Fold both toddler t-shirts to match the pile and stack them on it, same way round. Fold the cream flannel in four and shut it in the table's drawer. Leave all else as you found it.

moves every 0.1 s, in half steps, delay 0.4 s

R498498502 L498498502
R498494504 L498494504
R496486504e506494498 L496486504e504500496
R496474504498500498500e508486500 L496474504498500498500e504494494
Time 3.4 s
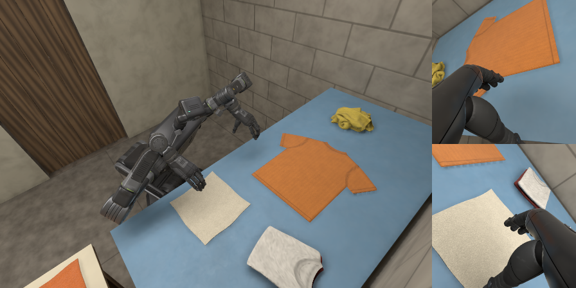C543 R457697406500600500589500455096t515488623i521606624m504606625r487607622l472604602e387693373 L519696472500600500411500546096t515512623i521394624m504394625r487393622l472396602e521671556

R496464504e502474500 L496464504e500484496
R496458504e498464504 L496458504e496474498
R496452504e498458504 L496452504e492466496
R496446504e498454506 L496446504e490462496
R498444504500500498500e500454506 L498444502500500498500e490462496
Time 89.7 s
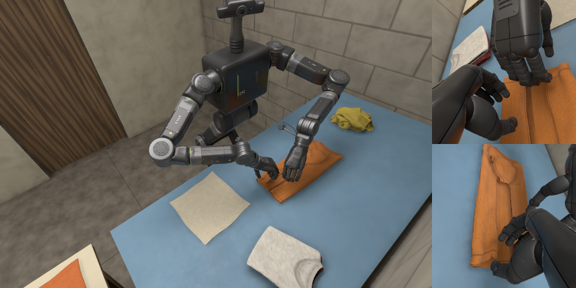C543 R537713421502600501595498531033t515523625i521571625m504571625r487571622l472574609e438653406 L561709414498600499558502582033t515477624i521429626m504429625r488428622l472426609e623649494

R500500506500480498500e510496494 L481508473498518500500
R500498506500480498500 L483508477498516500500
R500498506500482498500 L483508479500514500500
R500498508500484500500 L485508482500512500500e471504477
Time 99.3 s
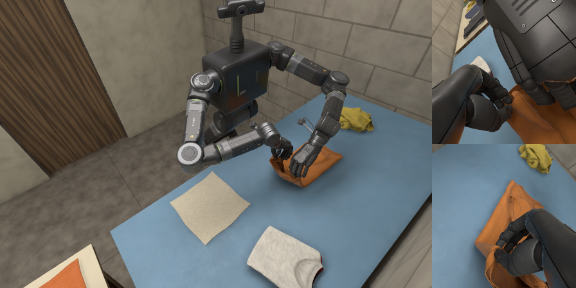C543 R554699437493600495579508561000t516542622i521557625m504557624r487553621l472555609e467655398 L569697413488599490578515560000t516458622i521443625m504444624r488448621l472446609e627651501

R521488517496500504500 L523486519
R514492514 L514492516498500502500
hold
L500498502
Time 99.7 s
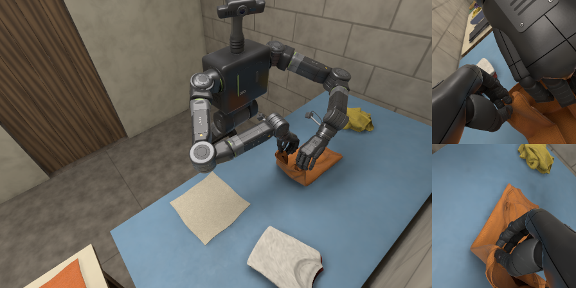C543 R560696442489599492578513561000t516542622i521557624m504557624r487553621l472555609e478654397 L575693418484598488578520559000t516458622i521443625m504444624r488448621l472446609e631651508

hold
hold
hold
hold
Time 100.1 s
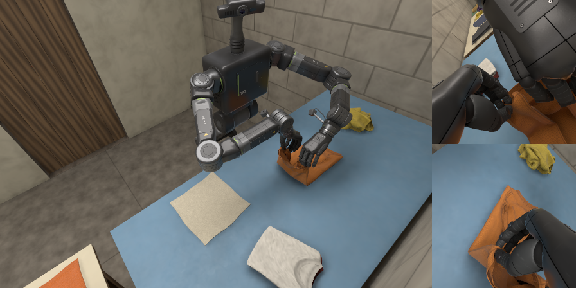C543 R562695443488599491578515560000t516542622i521557624m504557624r487553621l472555609e481653398 L578693419483598487578522559000t516458622i521443625m504444624r488448621l472446609e632652510

L498498502
L496498502
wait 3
R504492508498500500500 L508492506500500502500
R508488514496500502500 L518486509498500504500e508494514
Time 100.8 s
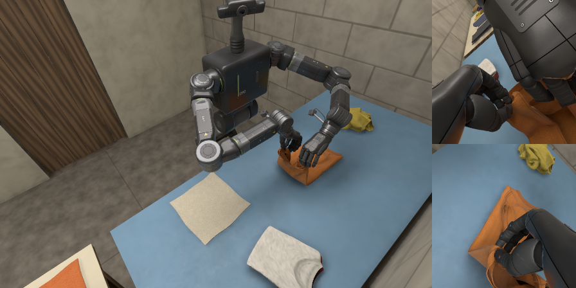C543 R562695443488599492578515560000t516542622i521557624m504557624r487553621l472555609e481653398 L577693419483598487578521559000t516458622i521443625m504444624r488448621l472446609e632652510

R517486519e536484501 L526486515496500504500
R523488521496500504500e542486503 L529488521496500504500
R529490523496500506500 L533490525496500506500
R531490527494500506500 L537490529496500506500
R535492529494500506500 L539492531496500506500
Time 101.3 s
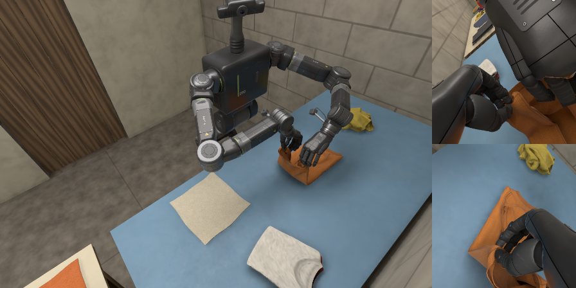C543 R563694445487599490578516560000t516542622i521557624m504557624r487553621l472555609e485652398 L579691420481597486577523559000t516458622i521443625m504444624r488448621l472446609e633651513

R537492531494502506500 L541492533494500506500
R537494531494502506500 L543494533494502508500
R539496533494500506500 L545498535494502508500
R541500535494500508500 L547500535494500508500
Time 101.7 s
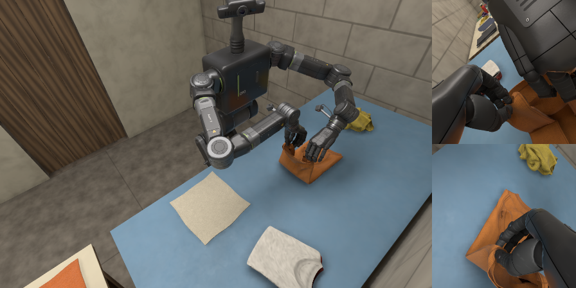C543 R569692449483598487578521560000t516542622i521557624m504557624r487553621l472555609e496650399 L586690425478596484576528558000t516458622i521443625m504444624r488448621l472446609e635652520

R543502535494500508500 L547504537494500508500e505506544
R543506535492502508500 L549506536494500508500e505502542
R541508535492502506500 L549510536494502508500
R539512533494500506500 L547514535494502508500
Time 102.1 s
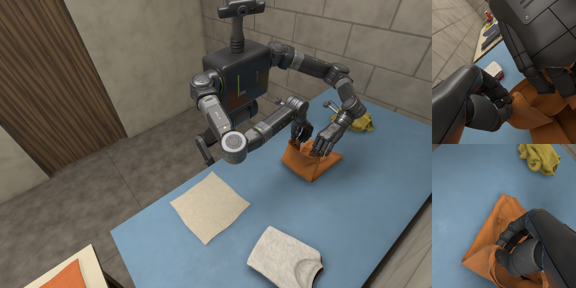C543 R577691455478596484577527558000t516542622i521557624m504557624r487553621l472555609e508648404 L595689431473594480575534556000t516458622i521443625m504444624r488448621l472446609e637655529

R539514531494500506500 L545518533494500506500
R537518529494500506500 L543520533494500506500
R535520531494500506500 L539524531496500506500
R533524527494500506500 L537526529496500506500
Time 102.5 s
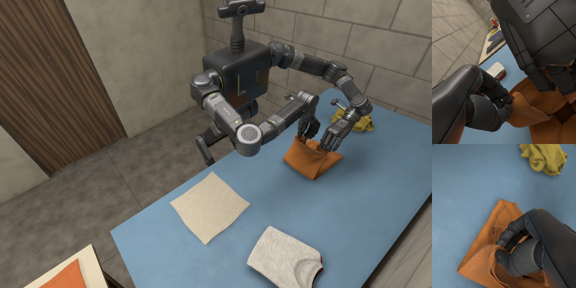C543 R586693462473594480575534556000t516542622i521557624m504557624r487553621l472555609e521647411 L605691438467591476573541554000t516457622i521443625m504444624r488448621l472446609e637656537

R529526525494500504500 L533528525496500506500
R525528521496502504500 L531530523496502506500
R523528521496502504500 L527532521496502504500
R521530517 L523534517496500502500
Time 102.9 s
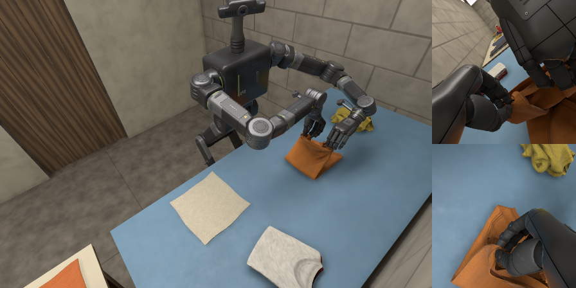C543 R593697467468592476573540555000t516542622i521557624m504557624r487553621l472555609e530647420 L614695444463589473571546553000t516457622i521443625m504444624r488448621l472446609e637659543

R516530515498500502500 L518534515498500502500
R512530512498500502500 L514532512498500502500e496508496
R510528510 L510532510
R506528506498500500500 L508530508500500502500
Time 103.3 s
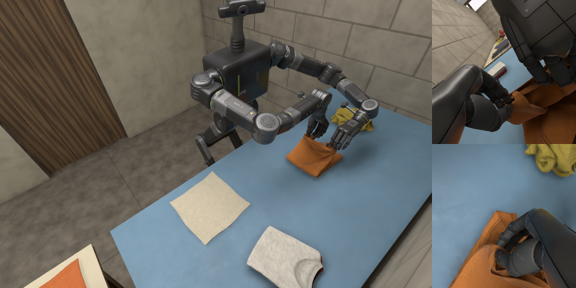C543 R599704472464589473572545553000t516542622i521556624m504557624r487553621l472555609e536649427 L621703449459586470569551551000t516457622i521443625m504444624r488448621l472446609e635663544

R504528506 L506530508
R502524504 L502526504
R500522504 L500524504498500500500
R498520502e504502506 L498522502
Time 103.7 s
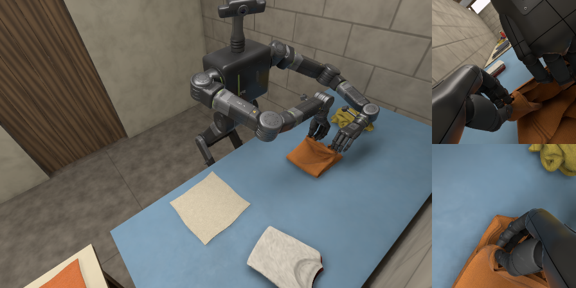C543 R602709474462589473572546552000t516542622i521556624m504557624r487553621l472555609e538652431 L624709451458585469569552550000t516457622i521443625m504444624r488448621l472446609e634665543

R498516502500500500500e506502508 L500516502
L498508500
R498502500 L498502500
hold
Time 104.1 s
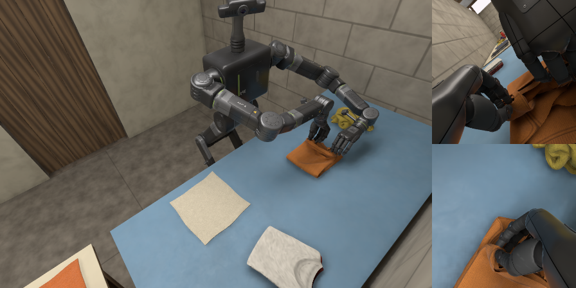C543 R603715474462588472571547552000t516542622i521556624m504557624r487553621l472555609e538654433 L625715452457585469568553550000t516457622i521443625m504444624r488448621l472446609e633667542

hold
hold
hold
hold
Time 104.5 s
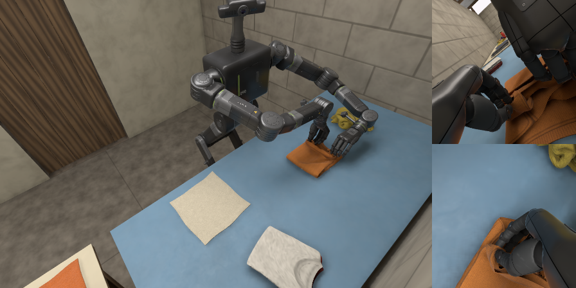C543 R603716475462588472571547552000t516542622i521556624m504557624r487553621l472555609e539654433 L625716452457585469568553550000t516457622i521443625m504444624r488448621l472446609e632668542

R494498498 L496496498
hold
hold
hold
hold
